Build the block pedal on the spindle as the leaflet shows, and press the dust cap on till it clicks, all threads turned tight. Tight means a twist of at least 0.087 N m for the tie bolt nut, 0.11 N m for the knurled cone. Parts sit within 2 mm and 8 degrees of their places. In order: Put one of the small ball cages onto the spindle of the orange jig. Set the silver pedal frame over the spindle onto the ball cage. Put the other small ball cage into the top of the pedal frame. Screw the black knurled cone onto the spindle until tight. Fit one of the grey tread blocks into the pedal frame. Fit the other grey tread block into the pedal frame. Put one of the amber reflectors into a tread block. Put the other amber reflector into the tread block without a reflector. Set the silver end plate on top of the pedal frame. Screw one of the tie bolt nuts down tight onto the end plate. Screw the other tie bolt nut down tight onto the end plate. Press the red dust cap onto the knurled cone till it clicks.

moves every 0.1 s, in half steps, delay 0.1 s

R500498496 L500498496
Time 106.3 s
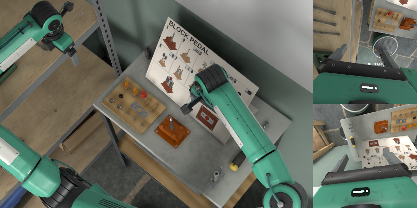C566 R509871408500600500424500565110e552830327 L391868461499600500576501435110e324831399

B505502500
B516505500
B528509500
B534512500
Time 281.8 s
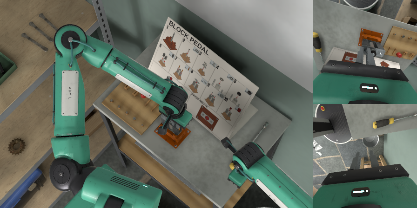C566 R534913366500600500565500576029e587841292 L481931421500600501427499568009e402843456

L498498499500574500500
L498498499500572500500
L498498499500572500500
L498498499500570500500e498518508
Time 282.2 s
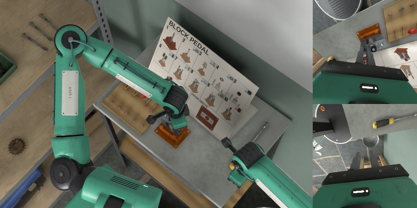C566 R534913366500600500565500576029e587841292 L481931421499600501476499597010e402844456

L498498499500544500500
hold
hold
L498500499500500500510
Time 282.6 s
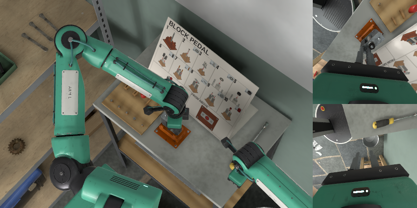C566 R534913366500600500565500576029e587841292 L481931421499600501509499600010e401846457

L498500499500500500506
L498496499
L499486497
L498472499501496498500
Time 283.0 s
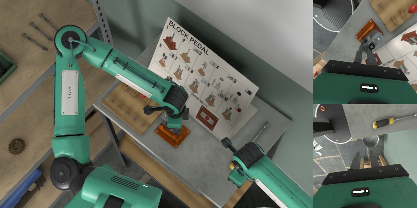C566 R534913366500600500565500576029e587841292 L480931421499600501509499600016e401846457

L486458503501476498500
L471452508500452500503
L456468515500428500500
L449488518500412500500e441498493
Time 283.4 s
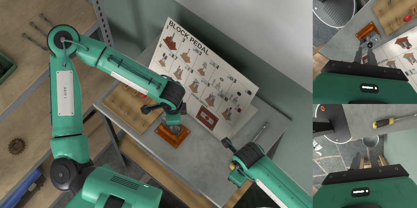C566 R534913366500600500565500576029e587841292 L478923422500600501491499600019e395842455

L453498516500416500500e448490489
L460500516500428500500e462476482
L471500508500448500500e475482487
L481500505500466500500
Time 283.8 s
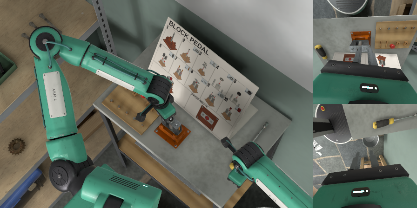C566 R534913366500600500565500576029e587841292 L468922427500600501435500576019e383838452

L485502505500474500500
L485504505500472500500
L474510508500450500500
L462520512499426502500
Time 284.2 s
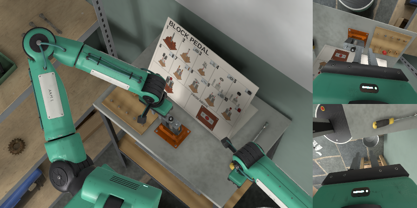C566 R534913366500600500565500576029e587841292 L464923428501600501418500557019e379838451

L456528515500410500500e464516494
L456532515502402501500e460518497
L457536514500400500500e464522497
L458538515500398500500e464522497
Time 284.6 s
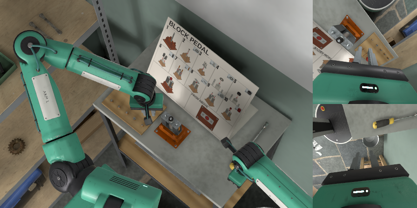C566 R534913366500600500565500576029e587841292 L455929431500600501400500497019e371841450

L458538515500400500500e467524496
L458538515500400500500e468526495
L459538513500402500500e468528495
L462540512499408502500e472530497
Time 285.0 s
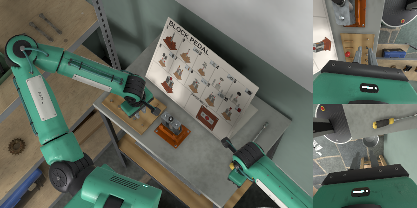C566 R534913366500600500565500576029e587841292 L446938435501600501431501428019e362847449

L470540507499430502500
L481538505502456501500
L492528502502476501500
L497516498500490500500
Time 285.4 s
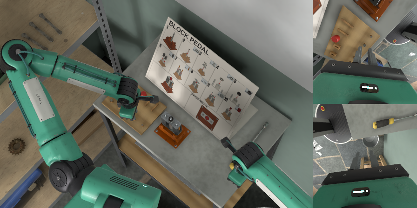C566 R534913366500600500565500576029e587841291 L440947437500600501478501403019e357852449

L499506497
hold
hold
hold
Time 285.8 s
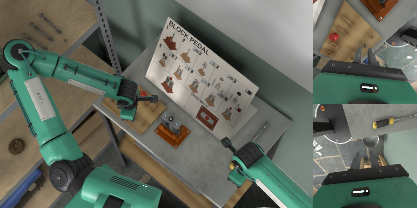C566 R534913366500600500565500576029e587841292 L440950438500600501482501402019e358853449

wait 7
L501508498
L501518498
L499524497
L499524497
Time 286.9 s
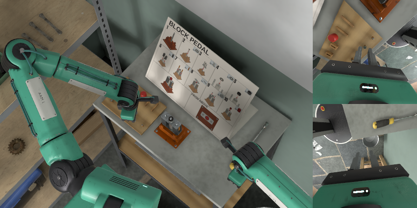C566 R534913366500600500565500576029e587841292 L440952438500600501482501402019e359853450

L499518497
L499510497
L499502497
hold
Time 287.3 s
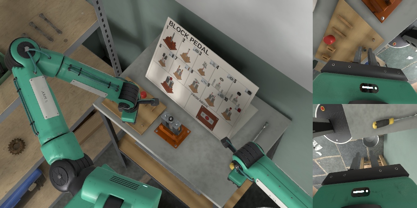C566 R534913366500600500565500576029e587841292 L440956438500600501482501402019e361854451

hold
L499498497500500500481
hold
hold
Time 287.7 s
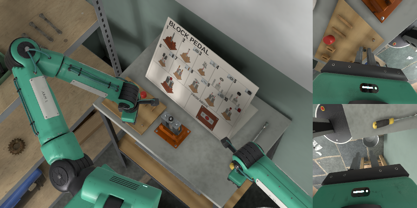C566 R534913366500600500565500576029e587841292 L440956438500600501482501402009e361854451

hold
L499492497
L501480498500498500500
L509462496500482500500
L521444492500454500500e508478498
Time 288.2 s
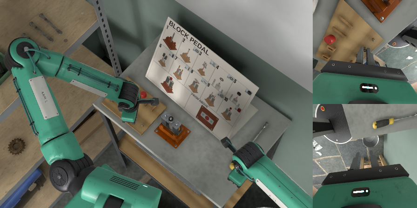C566 R534913366500600500565500576029e587841292 L440954438500600501482501402009e360854451

L535434488500428500500e523468500
L544436489500410500500e541458502
L549438488500402500500e548452501
L549438485500400500500e550448498
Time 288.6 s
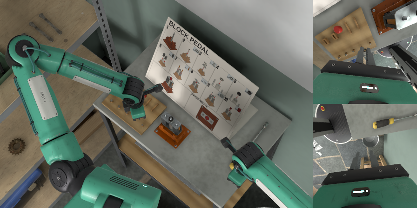C566 R534913366500600500565500576029e587841292 L447941436500600501532501405009e365847450

L543444486498408499500e544454494
L537452490498422499500e535462493
L529462492500438500500
L520472494500456500500
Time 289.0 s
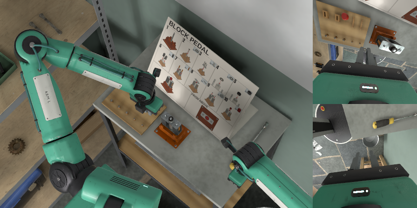C566 R534913366500600500565500576029e587841292 L457929433499600501585501447009e374836449

L515482495500470500500
L509488496501480498500
L518488494501474498500
L531484491498454499500
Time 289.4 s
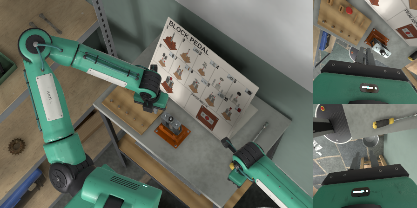C566 R534913366500600500565500576029e587841292 L460925433499600501596501471009e378831447

L539484489500442500500e550476498
L541488487500442500500e545494506
L531496491500458500500e532510512
L515506495500478500500
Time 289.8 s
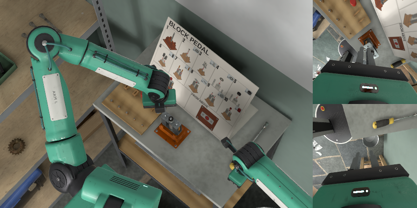C566 R534913366500600500565500576029e587841292 L468922431499600501599501510009e387827447

L504508498501492498500
L499504497
hold
L499498497500500500500
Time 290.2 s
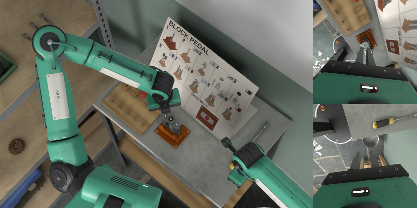C566 R534913366500600500565500576029e587841292 L471924430500600501598500521009e389828448

hold
hold
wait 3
L498510499
L498522499500502500500
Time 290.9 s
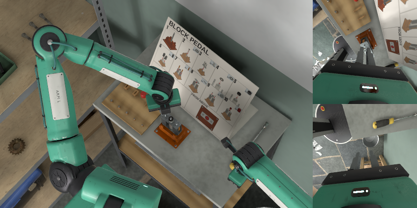C566 R534913366500600500565500576029e587841292 L471924430500600501598500521009e389828448

L498526499
L498522499
L498518499
L499514497
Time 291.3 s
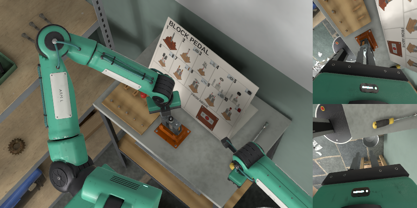C566 R534913366500600500565500576029e587841292 L471929430499600501598500520009e391830449

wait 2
L498504499
hold
L498504499498508499500
L498504499500544500500
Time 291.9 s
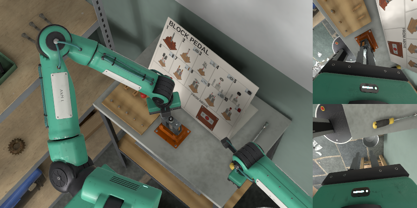C566 R534913366500600500565500576029e587841292 L471930430500600501598500520009e392830449

L498504499500580500500e496526514
L498504499500596500500
L498502499500600500500
L498502499500602500500e497526512
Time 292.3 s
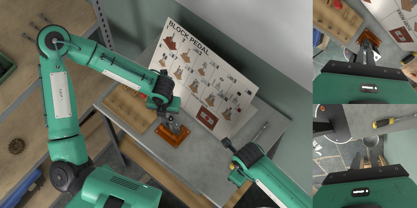C566 R534913366500600500565500576029e587841292 L471930430500600501595501470009e391834451

L498502499500602500500
L498502499500600500500
L498502499500602500500e499522509
L498502499500602500500
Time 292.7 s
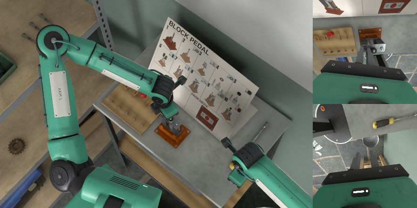C566 R534913366500600500565500576029e587841292 L471930430500600501548501412009e389838453

L498502499500602500500e499522509
L498502499500600500500
L498502499500602500500
L498502499500602500500e507494497
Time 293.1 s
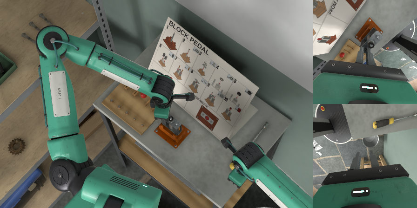C566 R534913366500600500565500576029e587841292 L471930430500600501473500404009e388842455

L498502499501600498500
L498502499501602498500
L498502499500602500500
L498502499500600500500e507494500
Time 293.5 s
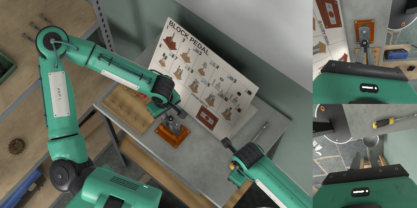C566 R534913366500600500565500576029e587841292 L471930430500600501414500449009e388842455

L498502499501602498500
L498502499501602498500
L498502499500602500500
L498502499500602500500
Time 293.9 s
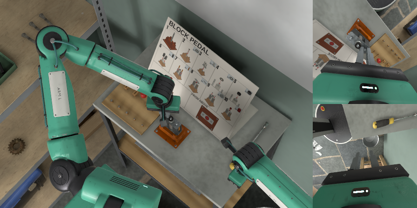C566 R534913366500600500565500576029e587841292 L471930430500600500403500523009e388842455

L498502499500600500500e507492497
L498502499501602498500
L498502499501602498500
L498502499500602500500
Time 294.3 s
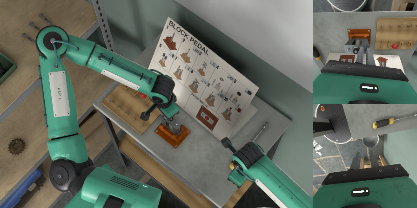C566 R534913366500600500565500576029e587841292 L471931430500600500446500584009e388841455

L498502499500594500500
L498502499500558500500
L498502499500522500500
hold
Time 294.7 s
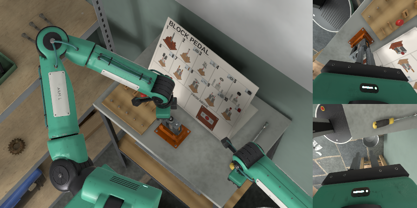C566 R534913366500600500565500576029e587841292 L471931430500600500506500600009e388843455

hold
L498502499500500500510
L498502499500500500507
L498496499500498500500
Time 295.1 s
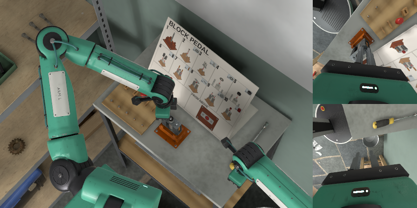C566 R534913366500600500565500576029e587841292 L471931430500600500508500600019e388843455

L499480497500492500500
L499470497500480500500e495492497
L499478497500448500500e498492496
L499492497500416500500e506486494
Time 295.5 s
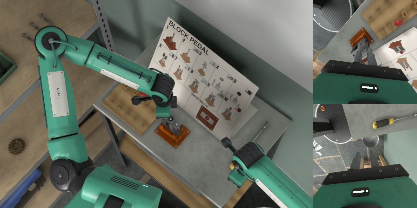C566 R534913366500600500565500576029e587841292 L471928430500600500500500600016e387842455

L499498497502402501500e508484495
L498498499502400501500
L498498499500398500500
L499498497500398500500
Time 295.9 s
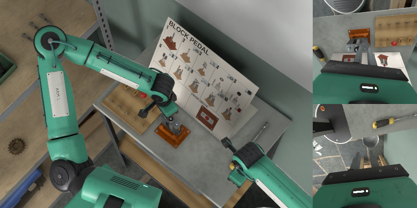C566 R534913366500600500565500576029e587841292 L471927430500600501436499577016e387839453

L499500497500398500500
L501498498500398500500e509484494
L498498499500398500500
L498498499500400500500
